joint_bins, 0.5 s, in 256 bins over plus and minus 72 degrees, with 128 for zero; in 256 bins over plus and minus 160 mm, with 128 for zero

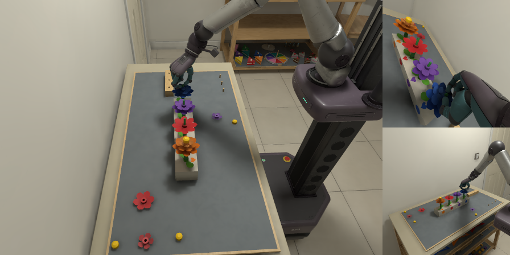R joints 0 43 -23 92 -108 -44 79, 614 -56 162, 0 1 -100, 84 55 0, 4, tips 17 33 106, 18 60 108, 6 43 67, -10 41 60, -21 41 54. Torso joints 728. Base. Camera 646 812 819, -6 -69 -72, -100 6 2

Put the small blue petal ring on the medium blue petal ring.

128 128 128 128 128 128 128 24 128 125 129 128 133 129 128 128 130 128 128 129 127 128 129 128 128 128 128
